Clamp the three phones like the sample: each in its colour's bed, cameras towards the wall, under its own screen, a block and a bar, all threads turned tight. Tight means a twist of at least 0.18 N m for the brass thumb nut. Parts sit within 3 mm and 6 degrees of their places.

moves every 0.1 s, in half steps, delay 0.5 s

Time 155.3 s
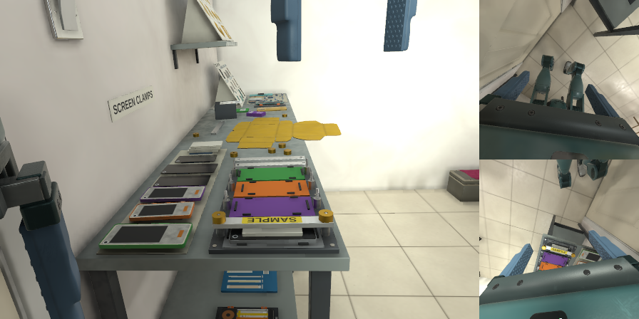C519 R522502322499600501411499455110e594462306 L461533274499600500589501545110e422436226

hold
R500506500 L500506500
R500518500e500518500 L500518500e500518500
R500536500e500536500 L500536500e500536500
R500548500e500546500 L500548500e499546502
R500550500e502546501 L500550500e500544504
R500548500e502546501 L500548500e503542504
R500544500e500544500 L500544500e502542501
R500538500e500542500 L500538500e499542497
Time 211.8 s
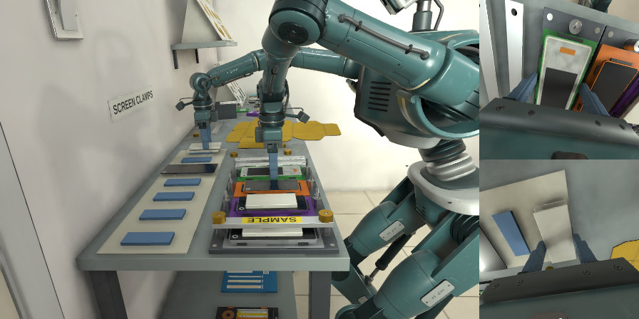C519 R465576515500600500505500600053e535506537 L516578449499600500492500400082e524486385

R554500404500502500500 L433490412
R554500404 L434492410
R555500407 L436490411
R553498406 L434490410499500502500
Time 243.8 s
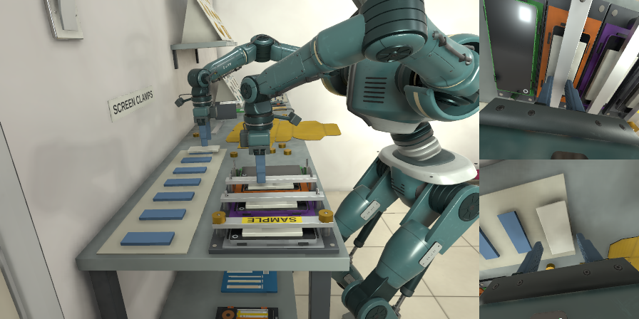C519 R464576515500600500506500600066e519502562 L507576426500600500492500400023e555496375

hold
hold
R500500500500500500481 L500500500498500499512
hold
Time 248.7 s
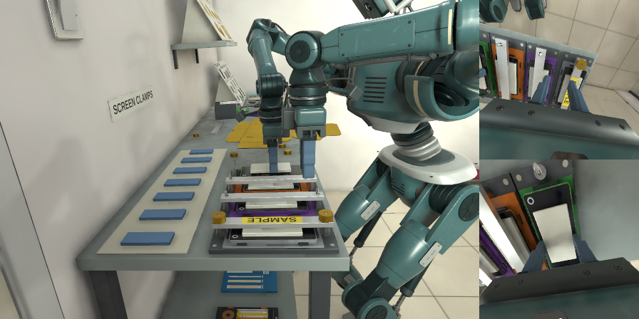C519 R516578450500600500508500600053e517492518 L528557388500600499492499400035e591496349

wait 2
R500496500
R500472500
R500444500
R500416504
R499406515500504500478 L500500504500500500506
R495426549500520500500e521454556 L501502528
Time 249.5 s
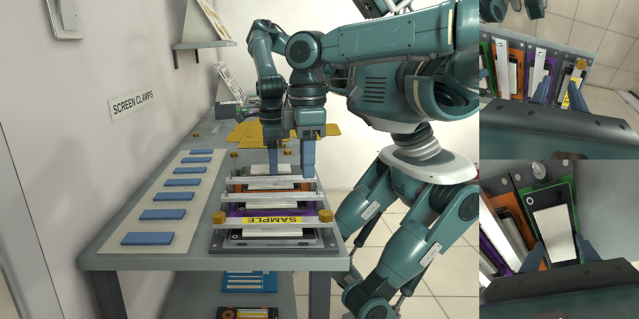C519 R516578450500600500508500600062e517492518 L528557388500600499492499400035e591496349

R493458584500538500500 L503504555
R492484604500546500500 L504506583e459472526
R492496608501548498500 L506508602e445466537
R491500610503546499500 L507508609e439466545
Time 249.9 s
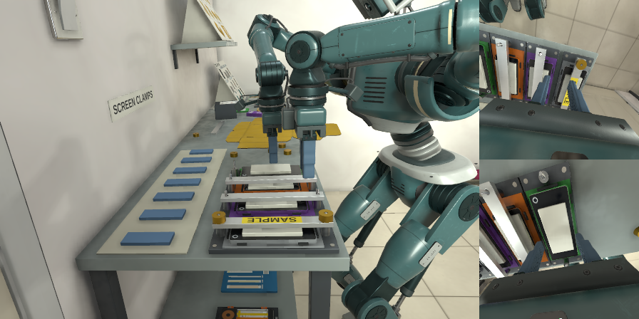C519 R516568450500600500508500600062e519487521 L528557388500600499492499400035e591496349

R491500610502546501500 L507508609e436470550
R492500613502546501500 L506508611e432472557
R491500610500548500500 L506508611e433474565
R492500608501546498500e535538608 L507510609e435478570
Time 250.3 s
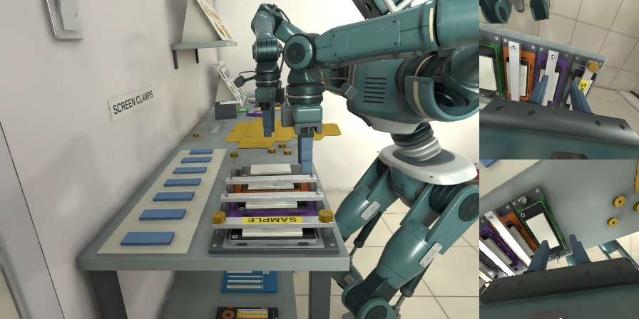C519 R515557465500600499531501595040e523479537 L528558398500600499492499400041e586493353

R492500608503546499500e533566611 L505508608e438482576
R491500610502546501500e541576609 L504508610e439486583
R490502612502546501500e551578598 L507508609503500499500e446488587
R491500610503546499500e555580589 L507508609
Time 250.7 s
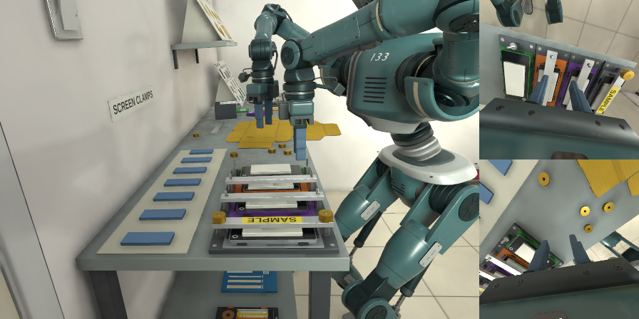C519 R513557488499600499561501579040e529478558 L529559421500600499492499400041e572487363

R491500610503548499500 L507508609
R490500612502548501500 L505508608
R490500612502546501500 L505508608
R490502612501546498500 L507508609
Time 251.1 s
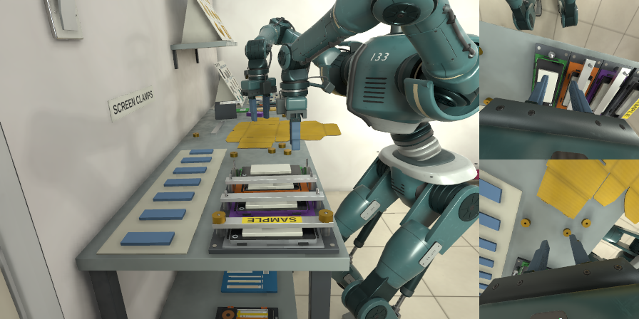C519 R511557514499600499586501550040e541494586 L530561447500600499492499400041e556482385

R489510605501546498500 L508512607
R490542580503534499500 L504524601
R489572557502520501500 L504536589503502499500
R469568556 L503548555
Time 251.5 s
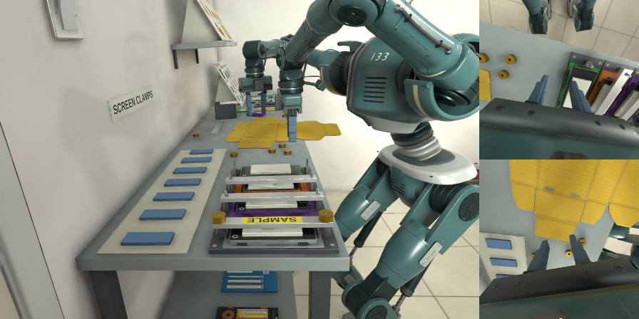C519 R510557538499600499598501518040e555509601 L531563470500600499492499400041e548482406

R447546567 L500552522
R434520576 L498534504
R429506581
R428498584 L501500498
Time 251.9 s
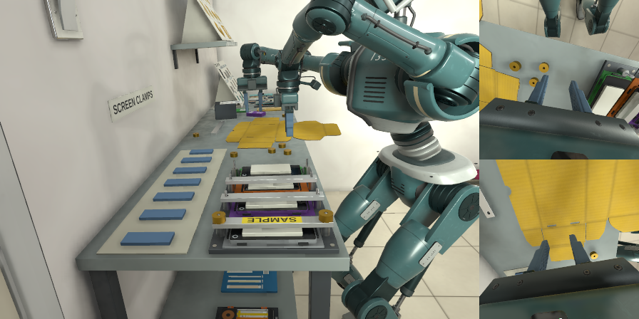C519 R508563557500600499599500490040e565521606 L533567493500600499492499400041e544486426

R427498586
R427498586
R428498584
R426496583
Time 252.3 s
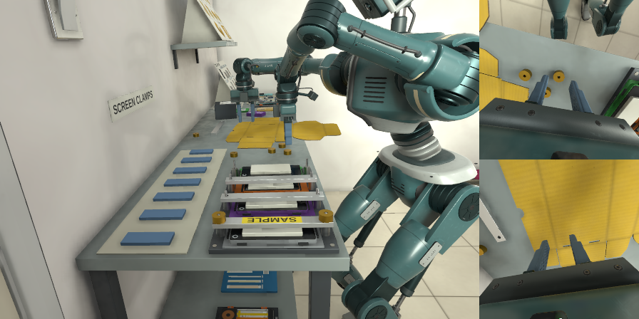C519 R499572570500600499599500488040e565521606 L533575498500600500492500400041e542490430

R429500578e432488463
R444510561
R461520541
R478512520
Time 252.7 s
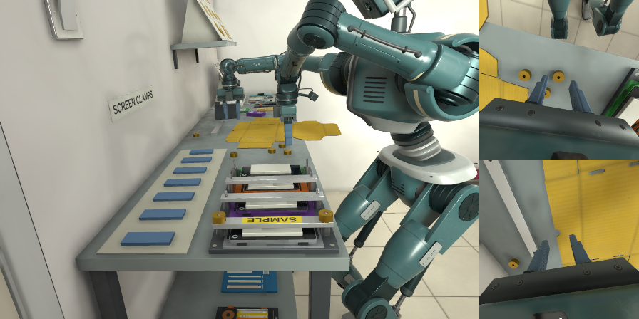C519 R482572590500600499599500488040e555515602 L533575497500600500492500400041e542490429

hold
R498500499
hold
hold
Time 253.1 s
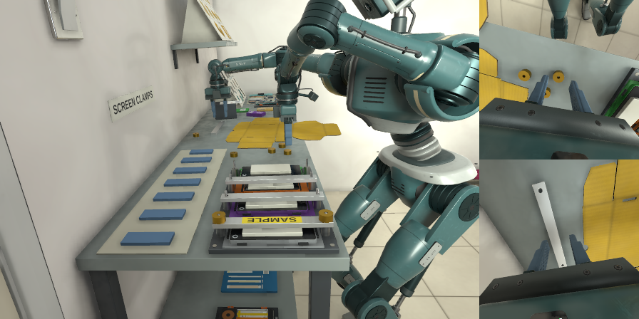C519 R471573604501600500599499488040e545514596 L533575497500600500492500400041e542490429

hold
R502510501 L499510502
R504520505 L497518501
R504528505 L497524501
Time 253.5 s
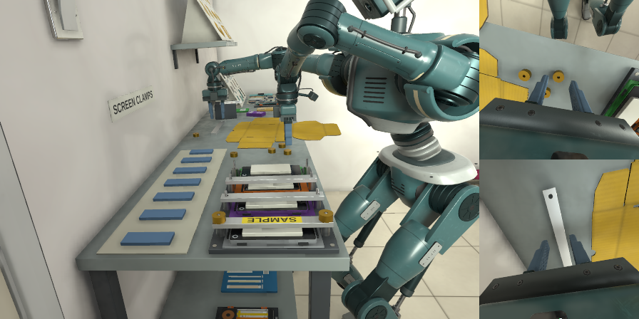C519 R468574607500600500599500488040e542514594 L533575497500600500492500400041e542490429

R504530502 L498526499
R502530501 L500526500
R502526501 L499524502
R500520500 L500520500
R500514500500500500470 L500512500500498500472
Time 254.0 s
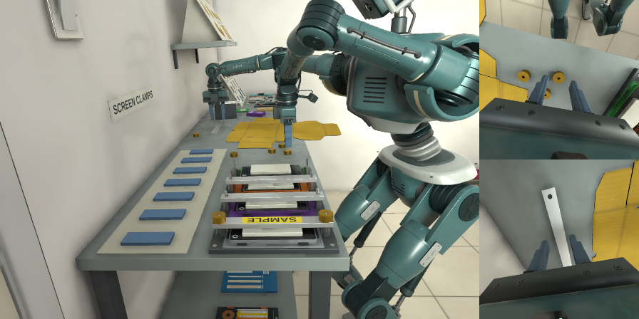C519 R469577607500600500599500488040e542515594 L533577498500600500492500400041e542491430

L500506500
hold
hold
hold
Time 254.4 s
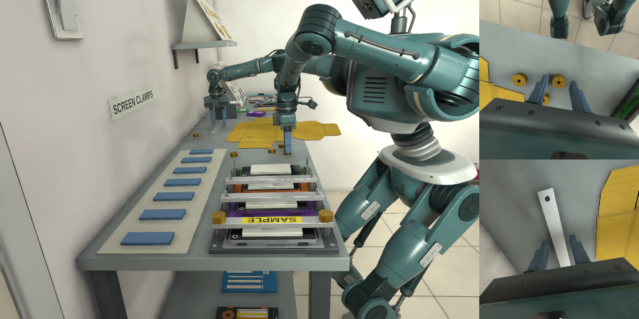C519 R469583608500600500599500488040e542517594 L532583498500600500491500400041e541494431

hold
hold
hold
hold
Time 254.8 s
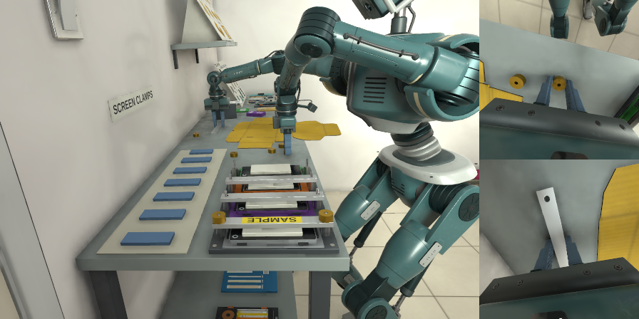C519 R469584608500600500599500488024e542517594 L532584498500600500492500400025e541495432

hold
R498496499 L500496500
R500472496 L500472500
R503448486 L500442500
R515448454 L501412498
R526464419 L500398496
R533482400 L500400478
R533492396 L505416455
R532498393e511494505 L510450424e520462425
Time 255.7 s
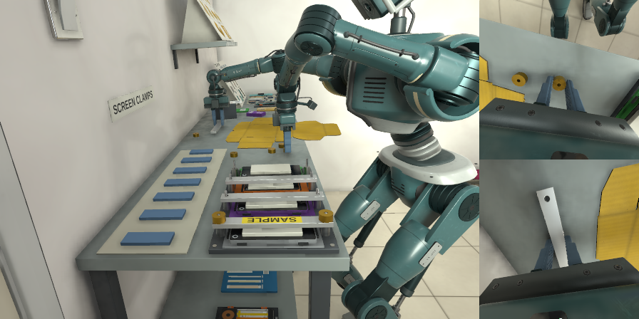C519 R469579606500600500599500488024e543516595 L532578498500600500493500400025e542492430

R533500391 L511482400
R533500391 L512498389
R532500393 L513500387
R533500391 L513500387
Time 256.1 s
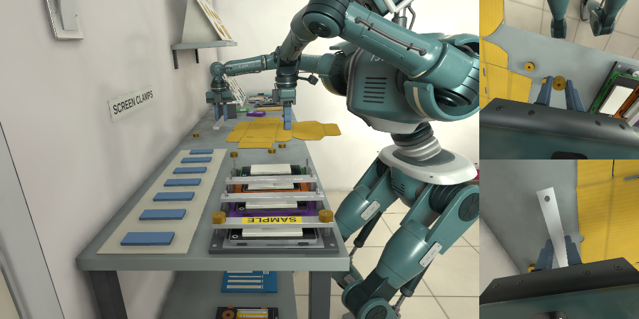C519 R475574588499600500599501488024e549516599 L533558493500600501492501400025e546483422

R533500391 L511500387
R532496395e466478474 L512500389497500501500
R530490398 L513500387
R524456422500500500500 L512500389e566514406
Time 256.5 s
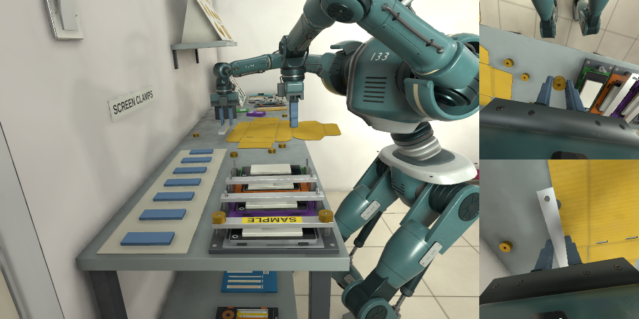C519 R482574565499600500599501488024e549514598 L535556471500600501492501400025e551479401

R517424446500498500500 L512500389e572520409
R512414450500486500500 L512500389e579526412
R514428438498470499500 L513500387
R518458417499454497500 L511500387
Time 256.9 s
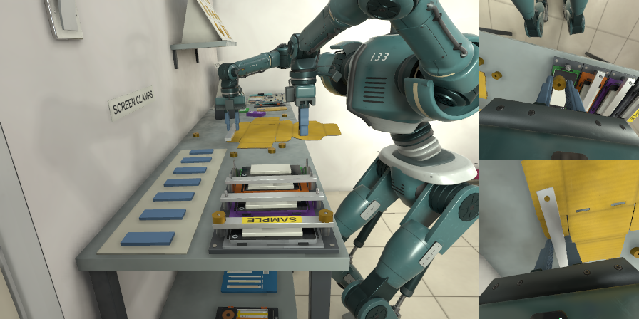C519 R488574545500600500599500488024e544512595 L538556450500600500492500400025e558480384

R520484400500446500500 L510500388
R522498392500442500500 L510500388
R523500390498440499500 L511500391e588550455
R523500390498440499500e453478422 L509498408e572540469
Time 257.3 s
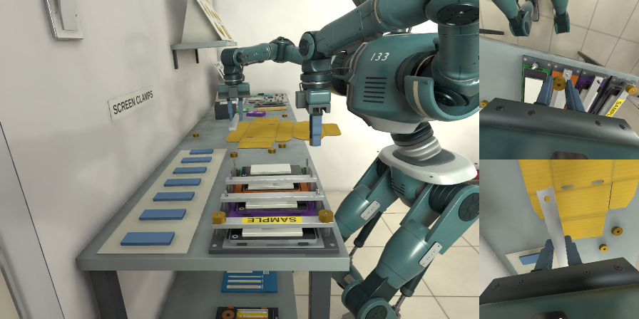C519 R491560532499600500600501495024e540505590 L541556427500600501492501400025e573485364

R523500390498442499500e457480417 L506498431e549532480
R523500393498442499500e459486414 L501498462497500501500e525516490
R523500393498440499500 L500500487
R522498392497442501500
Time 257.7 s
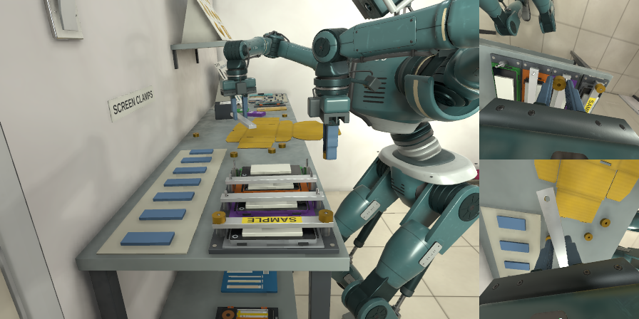C519 R496556508500600501592500539024e528499576 L544556401500600501492501400025e596498348

R524500391499442502500
R524500391500440500500
R523502393498442499500
R519520402498448499500
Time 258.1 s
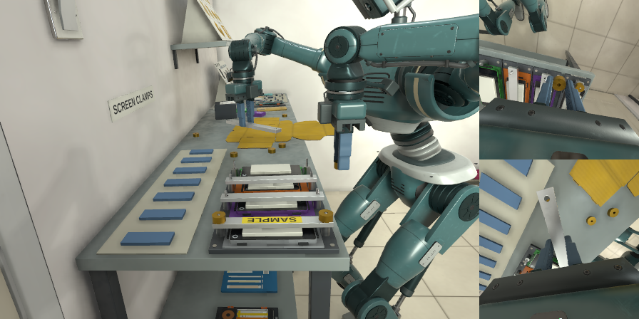C519 R501556488500600500571499571024e521496562 L545556392500600500492500400025e603503345

R518540417497456501500
R510554449497472501500
R504552484
R499534502500500500500
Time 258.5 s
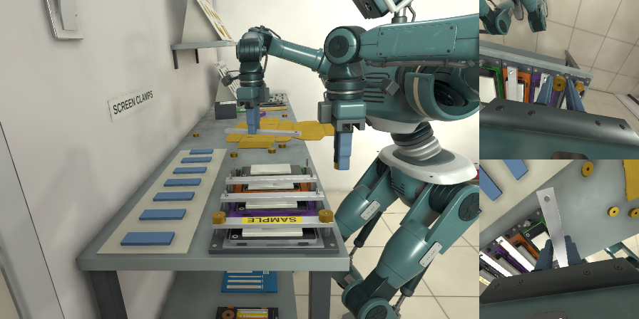C519 R506557462500600501529499596024e514496536 L545556392500600500492500400025e603502345

R499512502
hold
R500498500
hold
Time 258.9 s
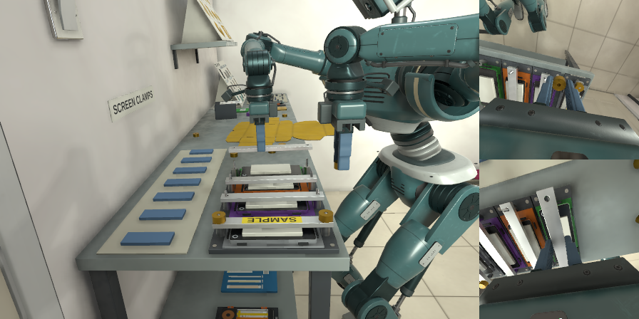C519 R509565450500600500508500600024e513501525 L545556392500600500492500400025e603502345

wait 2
R500500500
R499504502
R499508502
R499510502
R502510501498498499500
R502508501
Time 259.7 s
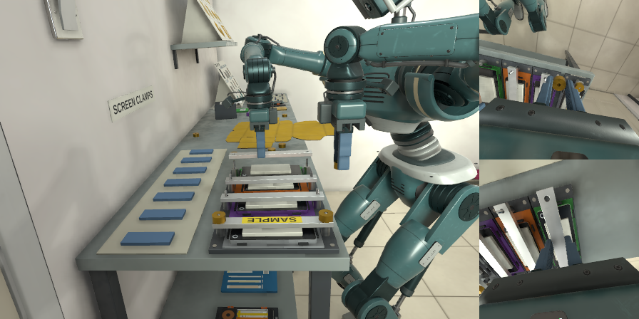C519 R508568450500600500508500600024e512503524 L545556392500600500492500400024e603502345

R500508500
R500506500
R500504500
R500504500
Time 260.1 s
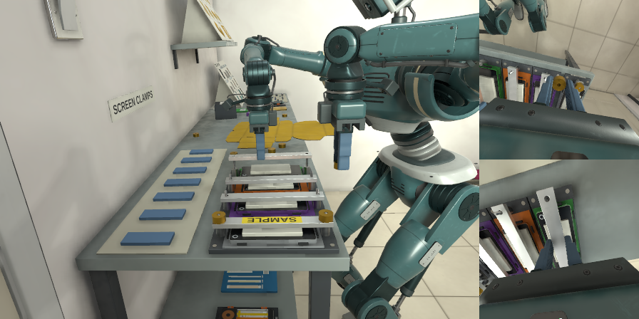C519 R508570450500600500508500600024e512504525 L545556392500600500492500400024e603502345

R500506500
R500508500
R500508500
R500510500
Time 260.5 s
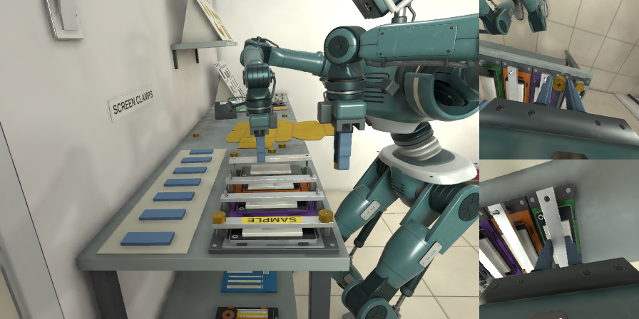C519 R508571450500600499507501600024e512505525 L545556392500600500492500400024e603502345

R500510500
R500510500
R502508501
R502508501e501498498
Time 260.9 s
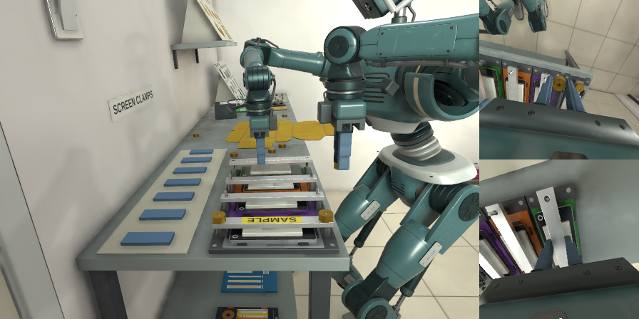C519 R508573450500600499508501600024e512506525 L545556392500600500492500400024e603502345

R500510500e501498498
R501510498
R500500500
hold
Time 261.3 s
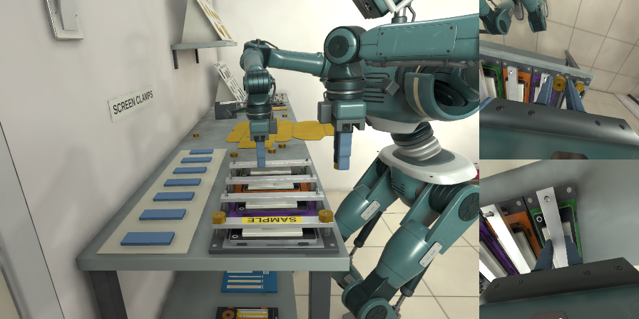C519 R508575450500600499508501600024e511507524 L545556392500600500492500400024e603502345

hold
hold
hold
hold
R500500500500500500512
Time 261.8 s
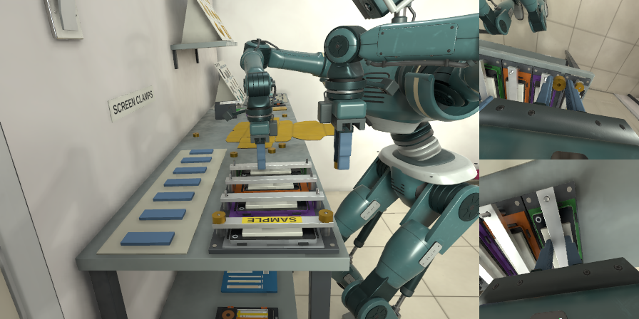C519 R508576450500600499507501600024e512506524 L545556392500600500492500400024e603502345

hold
hold
hold
hold
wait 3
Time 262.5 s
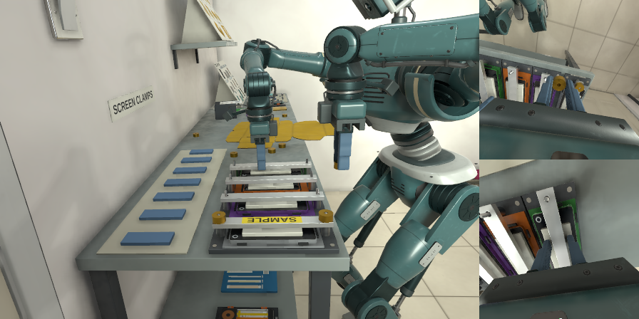C519 R508576450500600499508501600036e512507524 L545556392500600500492500400024e603502345

hold
R500484500
R499458502500500500506
R490444524
R475450557
R463468585
R460486596
R459498598
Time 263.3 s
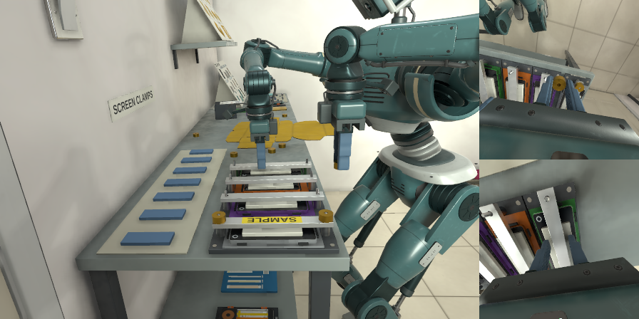C519 R508573451500600499507501600036e512505525 L545556392500600500492500400024e603502345

R459502598
R458502600503502499500
R457500602
R459510593
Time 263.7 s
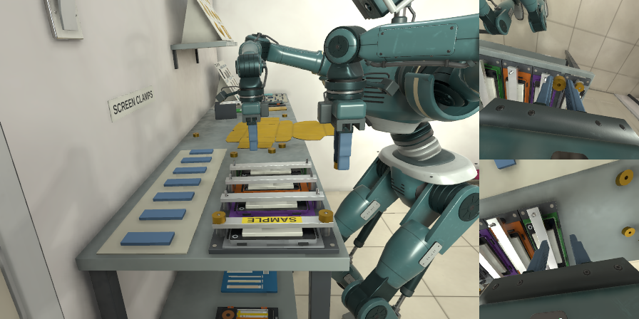C519 R502565466500600499508501600042e513502540 L545556392500600500492500400024e603503345

R462526588e524512562
R474542563e517516542
R486550531
R498542508
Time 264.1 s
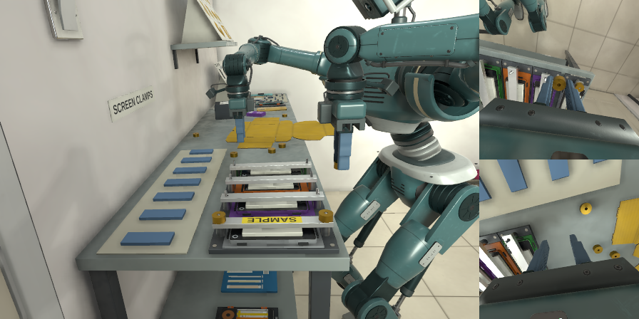C519 R493565487500600500508500600042e517504558 L545556392500600500492500400024e603503345

R500520500
hold
hold
hold
